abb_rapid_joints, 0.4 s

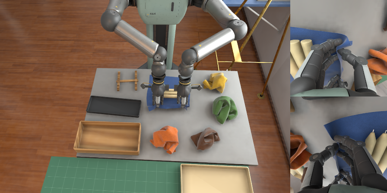R joints 106 6 -117 83 -62 0 -11, 638 -12 815, 33 0 -94, -94 2 -33, 0, tips 0 -9 145, 23 -1 144, 0 8 148, -23 -2 145. L joints 94 27 -99 91 -75 -15 -28, 639 128 812, 34 2 -94, 94 -2 34, 0, tips 0 6 143, 23 0 144, 0 -10 148, -23 -1 145. Torso joints 607. Base. Camera 1269 -16 1870, -54 -6 -84, -5 100 -4
T_ROB_R: MoveAbsJ [106.4,6.5,-117.5,83.4,-62.1,-0.1,-11.2], vmax, fine, tool0;
T_ROB_R: g_MoveTo 0.0;
T_ROB_R: Set_thumb [0.0,-8.5,145.0];
T_ROB_R: Set_index [23.0,-1.5,143.8];
T_ROB_R: Set_middle [0.0,7.6,148.1];
T_ROB_R: Set_ring [-23.0,-1.9,144.8];
T_ROB_L: MoveAbsJ [94.2,27.2,-98.6,91.0,-75.0,-15.0,-28.3], vmax, fine, tool0;
T_ROB_L: g_MoveTo 0.0;
T_ROB_L: Set_thumb [0.0,6.1,143.5];
T_ROB_L: Set_index [23.0,-0.5,144.3];
T_ROB_L: Set_middle [0.0,-10.4,147.7];
T_ROB_L: Set_ring [-23.0,-1.0,144.8];
Set_torso [607.4];
Set_base [0.0,0.0,0.0];

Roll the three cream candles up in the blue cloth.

T_ROB_R: MoveAbsJ [104.5,2.9,-118.0,71.8,-64.8,12.0,-17.8], vmax, fine, tool0;
T_ROB_R: Set_thumb [0.0,4.8,138.3];
T_ROB_R: Set_index [23.0,-1.7,143.7];
T_ROB_R: Set_middle [0.0,-4.0,143.8];
T_ROB_R: Set_ring [-23.0,-3.9,143.9];
T_ROB_L: MoveAbsJ [98.3,22.0,-105.8,80.7,-73.5,-0.4,-32.2], vmax, fine, tool0;
T_ROB_L: g_MoveTo 0.2;
T_ROB_L: Set_thumb [0.0,-2.0,139.1];
T_ROB_L: Set_index [23.0,0.3,143.7];
T_ROB_L: Set_middle [0.0,0.8,143.5];
T_ROB_L: Set_ring [-23.0,0.5,143.9];
